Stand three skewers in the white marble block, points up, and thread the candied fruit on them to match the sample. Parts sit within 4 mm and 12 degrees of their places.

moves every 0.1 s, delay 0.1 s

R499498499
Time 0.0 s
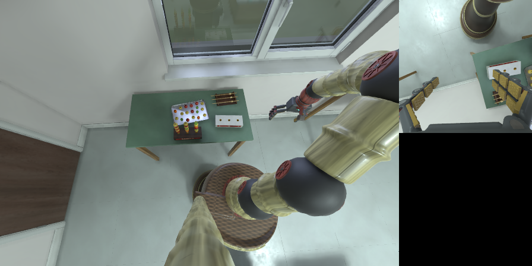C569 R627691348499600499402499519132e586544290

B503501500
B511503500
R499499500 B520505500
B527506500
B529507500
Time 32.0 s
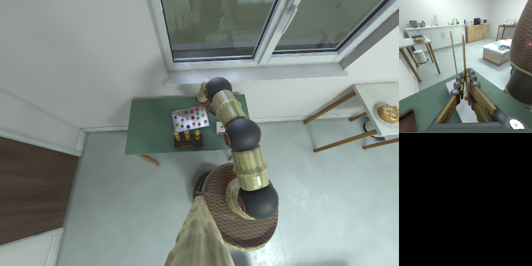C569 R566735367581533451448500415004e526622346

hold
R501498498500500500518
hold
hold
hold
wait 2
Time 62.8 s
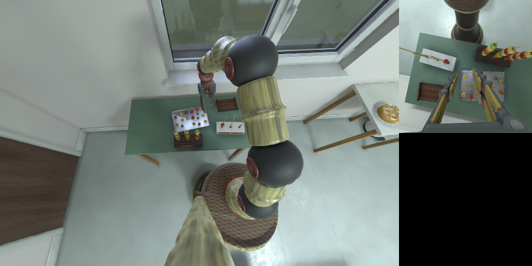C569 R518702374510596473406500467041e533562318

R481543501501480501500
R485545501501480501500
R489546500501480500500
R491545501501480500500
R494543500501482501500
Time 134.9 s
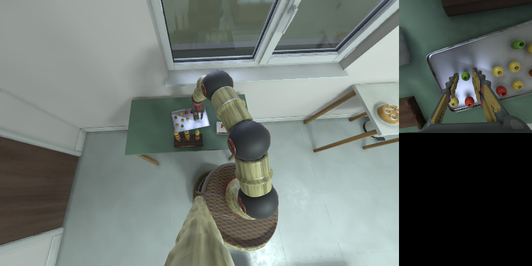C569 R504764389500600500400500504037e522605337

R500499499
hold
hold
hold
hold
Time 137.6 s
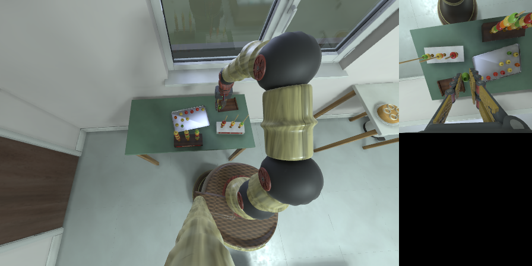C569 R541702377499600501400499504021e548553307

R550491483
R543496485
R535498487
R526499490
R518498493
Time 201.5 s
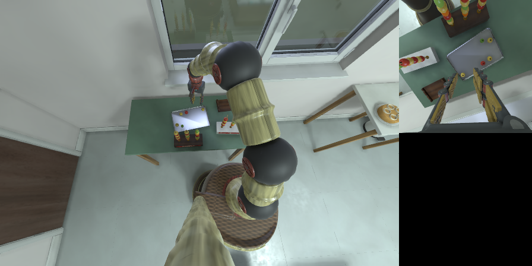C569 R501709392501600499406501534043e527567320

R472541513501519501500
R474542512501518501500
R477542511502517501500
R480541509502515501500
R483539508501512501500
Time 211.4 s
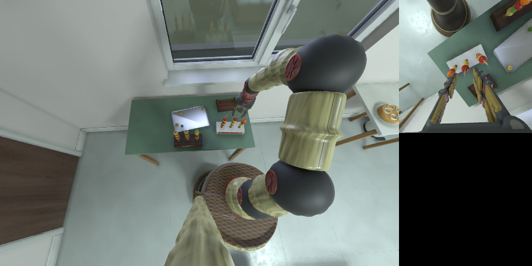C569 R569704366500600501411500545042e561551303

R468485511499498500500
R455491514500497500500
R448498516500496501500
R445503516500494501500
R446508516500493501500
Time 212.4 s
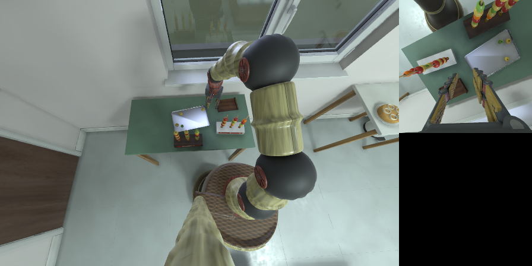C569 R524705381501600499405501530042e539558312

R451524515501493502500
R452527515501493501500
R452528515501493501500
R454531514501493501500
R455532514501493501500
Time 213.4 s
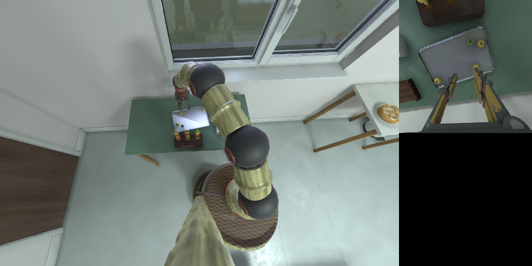C569 R478736396501600499400501507042e511592330

R481530506
R490522503
R496516501
R500508500
R501504499
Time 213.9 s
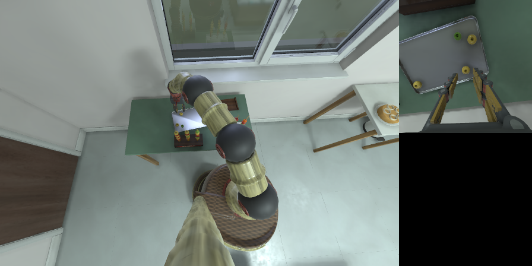C569 R469751399500600500400500504042e505607333

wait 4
R501498499
hold
hold
R501500499
R501504499
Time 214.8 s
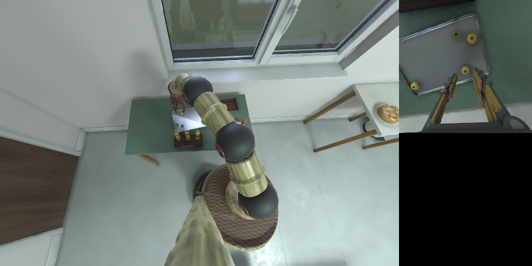C569 R468752399500600500400500504042e505608334

R501511499
R500518499
R500522499
R500522499
R501517499
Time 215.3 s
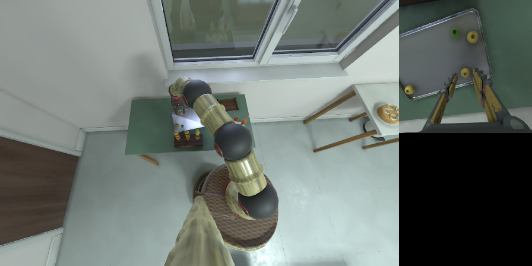C569 R468760399500600500400500504042e504614335

R502511498500500500483
R501504499
R501501499
R501499499
hold
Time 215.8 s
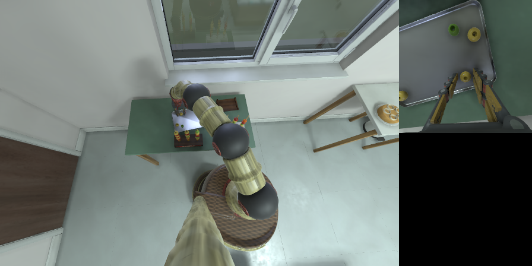C569 R468766399500600500400500504042e504620336

hold
hold
hold
hold
R500495499501500500495
R500490499
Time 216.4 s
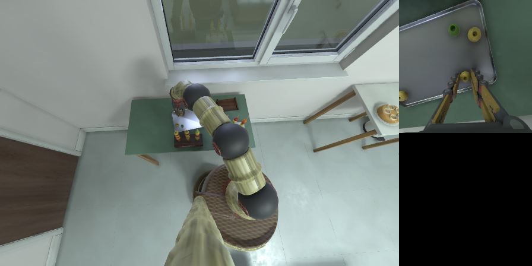C569 R468766400500600500400500504029e504620336

R501480499
R504471498
R512462496
R522457494
R531455491499500500500
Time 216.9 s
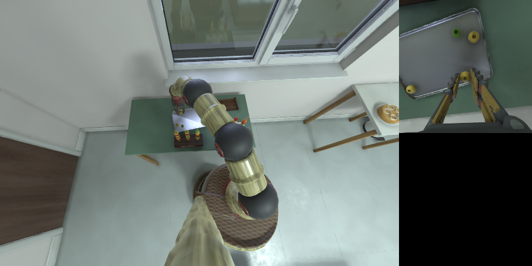C569 R470756399500600501400500504028e506610334

R537455490
R541457489
R544459488
R546461487
R547463487
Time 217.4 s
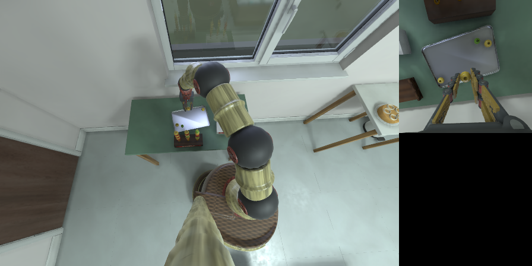C569 R488735394499600501400499504028e517587329

R549465487
R550467486
R552469485
R552471486
R554474485
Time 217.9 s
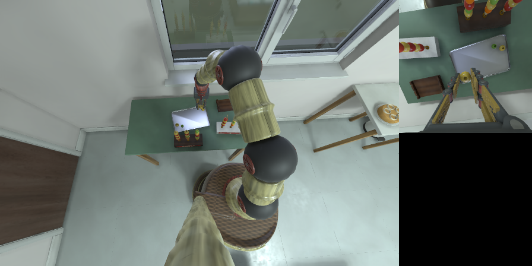C569 R512718388499600501400499504028e532569321

R555476485
R556477484
R556479484
R556481484
R557484484
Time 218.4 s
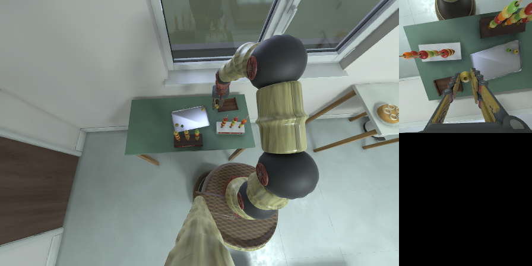C569 R538706381499600501400499504028e547557312

R558486484
R558488484
R557490484
R555492485
R548495485
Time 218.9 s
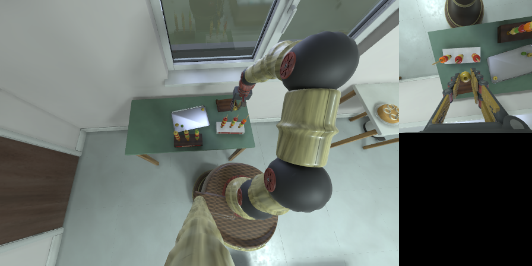C569 R566700373499600501400499504028e560551304

R540496488
R529498491
R521499494
R512499496
R506498498
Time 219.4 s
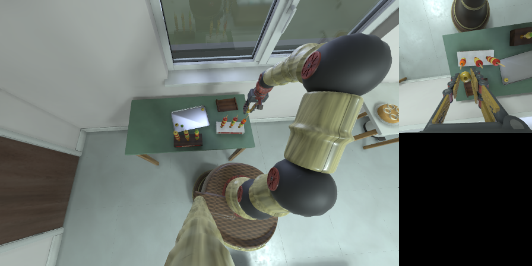C569 R583699368499600500400499504028e568550301

R502498498
hold
hold
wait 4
R502500497
R503502495
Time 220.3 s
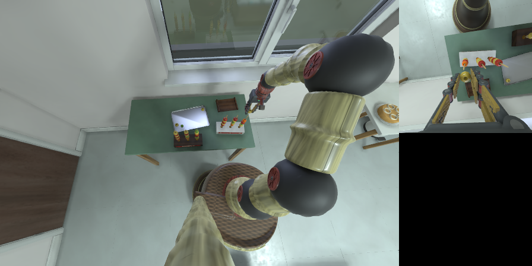C569 R585699367499600500400499504028e568550301

R504508493
R504513492
R503516494
R501516498
R500520499
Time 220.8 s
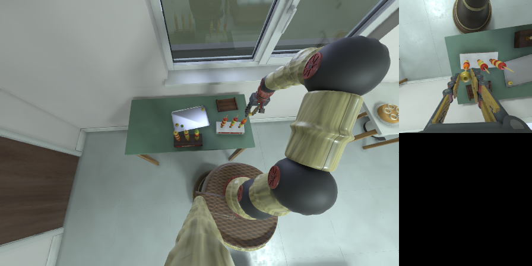C569 R586704365499600500400499504028e570552303

R500526499
R500529499
R500528500
R499522499
R500515499501500500514
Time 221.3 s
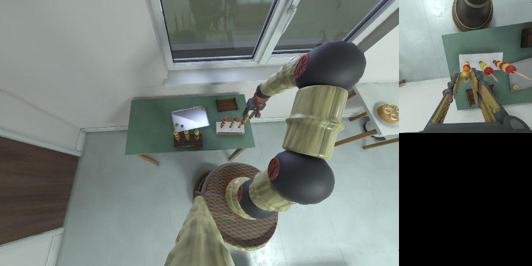C569 R586718365499600500400499504028e572560310

R500507499
R500503498
hold
hold
R501498500
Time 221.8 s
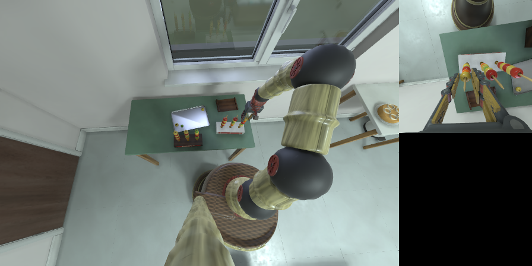C569 R586722365499600500400499504037e572563313

hold
hold
hold
R500495498
R500491498
R500481499
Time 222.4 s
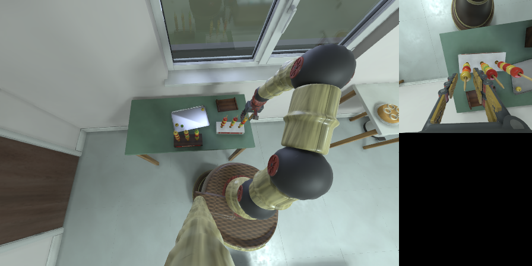C569 R586722365499600500400499504043e572563312

R501472499
R501464499
R500463498
R498467500
R495474503
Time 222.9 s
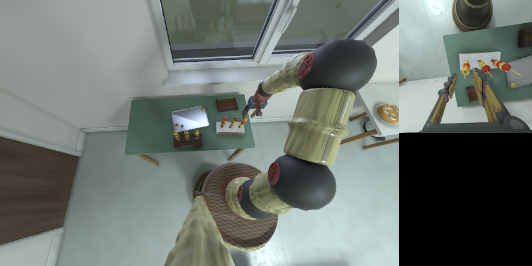C569 R586709365500600501400499504043e570554305

R486482507499500500500
R476487514499501500500
R463493517498504500500
R454498520498506500500
R449502520498508500500
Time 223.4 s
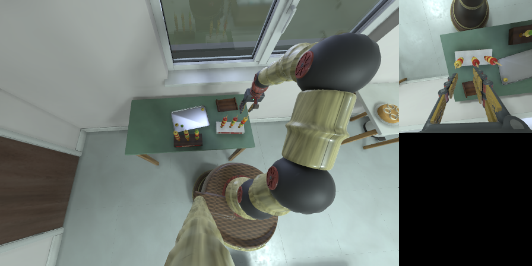C569 R577700371500600499400500507043e564551304

R448505518497510501500
R447508515497512502500
R447510513497513502500
R447512511497514502500
R446514510497514502500
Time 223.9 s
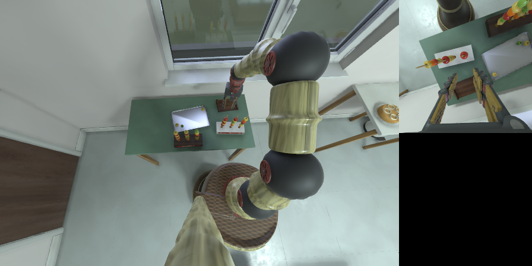C569 R551704380500600494403501524043e553557313

R446515508497513503500
R446517505497513503500
R447518503497514503500
R447519501497514503500
R448520500497514504500
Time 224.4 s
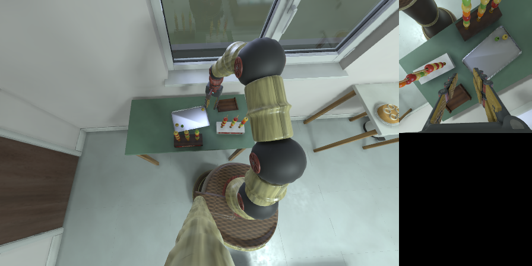C569 R523712384495599488412502547043e540566322

R448521498497513504500
R449522496498513504500
R449523495498514504500
R450524492498514504500
R451525490498514504500
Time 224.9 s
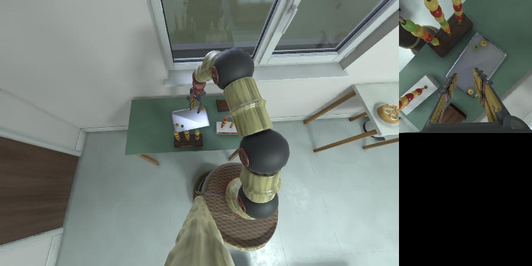C569 R497724384488598484425501566043e527577327

R452527489498513504500
R454529488498512504500
R458529487499510504500
R463528487500507503500
R471526487500504503500
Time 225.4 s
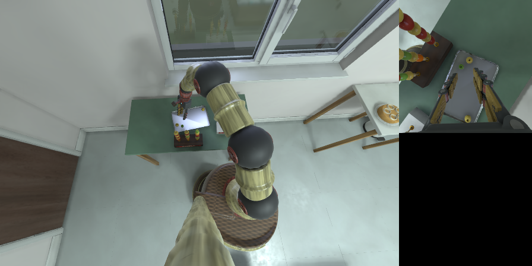C569 R473738379480597484440502580043e515590330

R478523490500503502500
R487519493
R494514497
R499508498
R501503498
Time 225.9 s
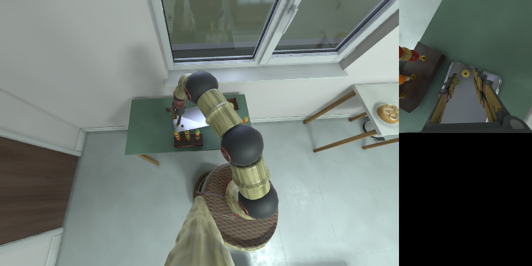C569 R462750375478596484444501583043e509599330

hold
R501498499
hold
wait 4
R501500499
R501504499
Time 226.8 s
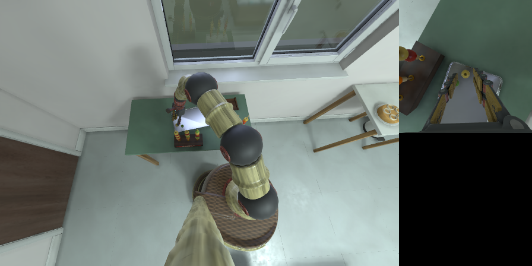C569 R462751375477596484444501583043e508600331

R501511498
R500518499
R500522499
R501522499
R501517498
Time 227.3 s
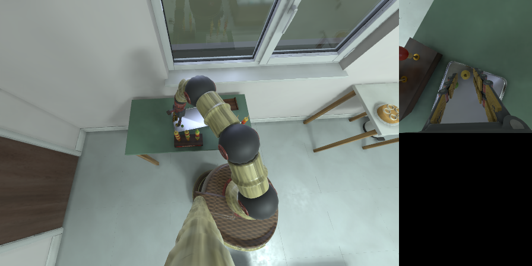C569 R462759375478596484444501583043e507606332

R501511498501500501482
R501504498
R501501499
hold
hold
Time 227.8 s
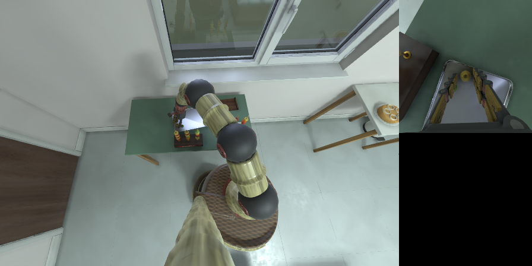C569 R462764375477596484444500583042e507611333

hold
hold
hold
R501499499500501500495
hold
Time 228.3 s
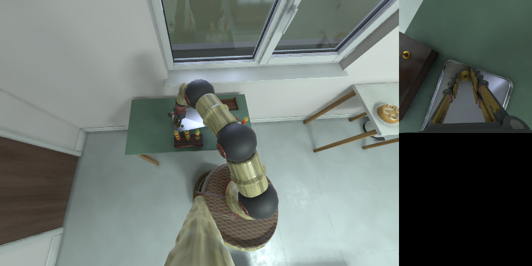C569 R462765375477596485444500583029e507611333

hold
R501496498
R501491498
R501482499
R503475499500499500500
R510470497500498500500
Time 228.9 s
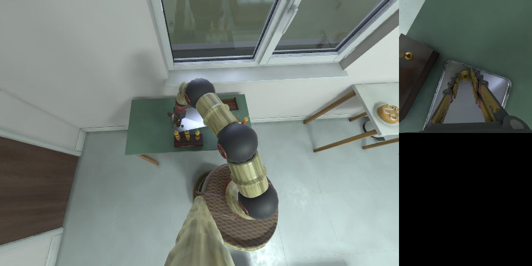C569 R462762375477596485445500583029e507608332

R519467495500497500500
R529464493500494500500
R537462492499490499500
R542462492499486499500
R545463491499483499500
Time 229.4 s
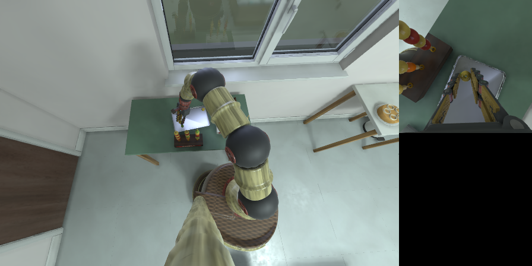C569 R473746373478596484438499578029e515592329

R546463490499482499500
R547463490500481499500
R547464491500481499500
R548466490499481499500
R549467490499482498500
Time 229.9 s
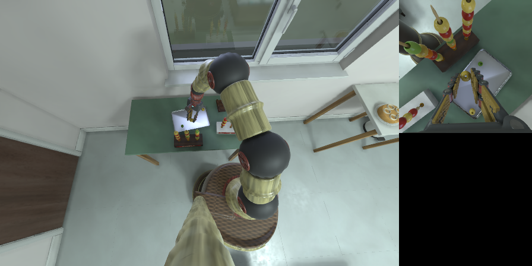C569 R495728368483596478417498556029e527576324

R550467490499482498500
R550467490499481499500
R550468490499481499500
R549470491500482499500
R547471491500483499500
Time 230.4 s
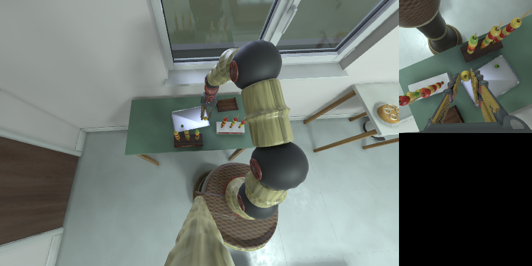C569 R519712363491596474404499527029e539563317

R545474491499485498500
R543477492499488498500
R538482494499492499500
R533485494500495499500
R526490495
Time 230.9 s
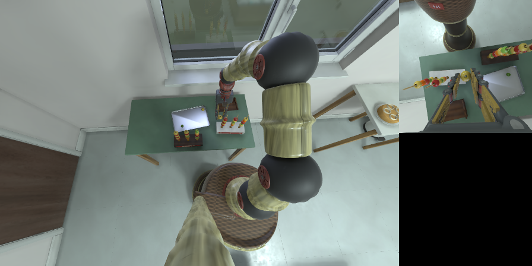C569 R540700360498596473400499505029e548554310

R519493497500499499500
R511496498
R506498499
hold
hold
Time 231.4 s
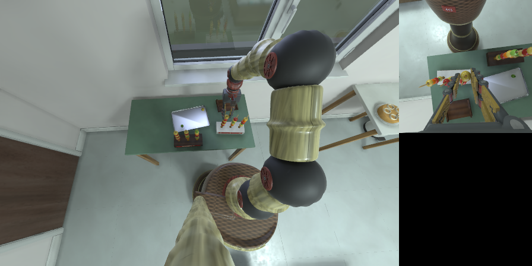C569 R548698359499596473400500503028e552553308

R501498498
hold
hold
hold
hold
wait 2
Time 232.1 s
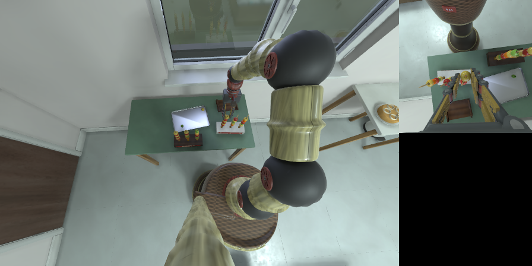C569 R549698359499596473400500503028e552553307

R502499501
R504499505
R508502514
R510505520
R509510518
R507513512
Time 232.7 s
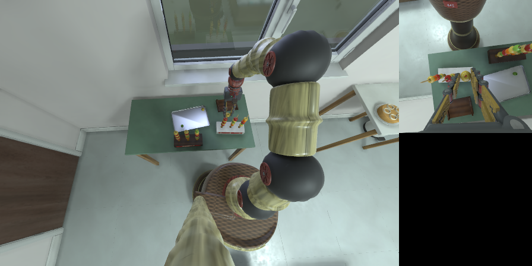C569 R551699364499596472400500503028e553555312

R504516504
R501519499
R500523498
R500527500
R500525500
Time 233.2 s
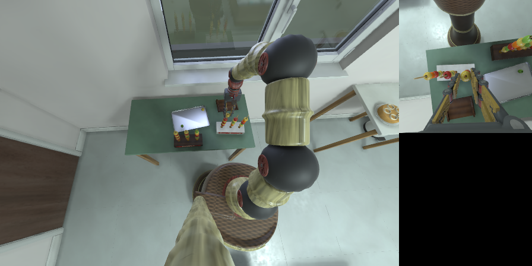C569 R552709367499596472400500503028e554562318

R501518500500500500514
R501509499
R501503498
hold
hold
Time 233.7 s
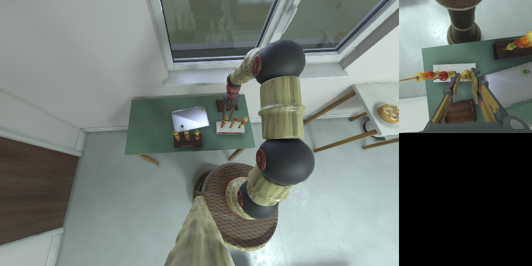C569 R552718367499596472400500503030e553567322

hold
hold
hold
hold
R501495499
R501490499
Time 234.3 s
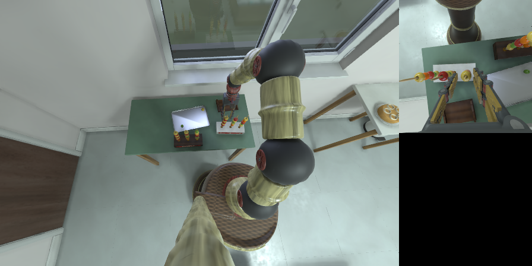C569 R552718367499596472400500503043e553567322

R501480499
R501470498
R500462499
R499459500
R495461505501502500500
